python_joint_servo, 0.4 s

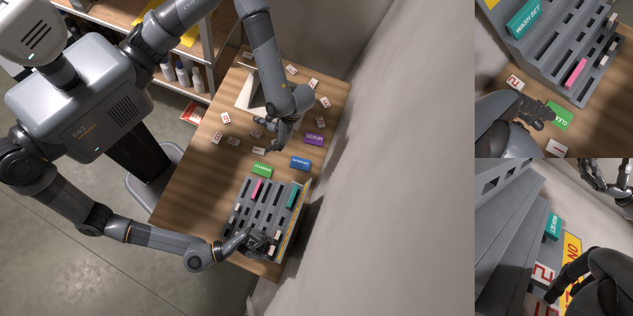R joints 25 9 -30 67 -46 30 -13, 677 72 219, 93 37 -2, -35 91 22, 13, tips 17 26 123, 25 66 124, 6 45 63, -14 43 56. L joints -46 129 29 111 131 -57 16, 414 337 235, -64 -19 -74, -77 16 62, 96, tips 17 13 122, 29 -106 123, 6 -107 125, -18 -107 121. Torso joints 780. Base. Camera 614 0 1145, -21 22 -95, 72 69 0
right.servo_j([0.441, 0.154, -0.523, 1.174, -0.801, 0.519, -0.220])
right.gripper.move(0.013)
right.move_thumb(0.017, 0.026, 0.123)
right.move_index(0.025, 0.066, 0.124)
right.move_middle(0.006, 0.045, 0.063)
right.move_ring(-0.014, 0.043, 0.056)
left.servo_j([-0.795, 2.243, 0.512, 1.945, 2.291, -0.995, 0.286])
left.gripper.move(0.096)
left.move_thumb(0.017, 0.013, 0.122)
left.move_index(0.029, -0.106, 0.123)
left.move_middle(0.006, -0.107, 0.125)
left.move_ring(-0.018, -0.107, 0.121)
torso.move(0.780)
base.move(0.000, 0.000, 0.000)

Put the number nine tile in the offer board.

right.servo_j([0.437, 0.141, -0.517, 1.155, -0.796, 0.531, -0.243])
right.gripper.move(0.000)
right.move_thumb(0.020, 0.043, 0.119)
right.move_index(0.024, 0.051, 0.119)
right.move_middle(0.006, 0.045, 0.064)
right.move_ring(-0.013, 0.043, 0.056)
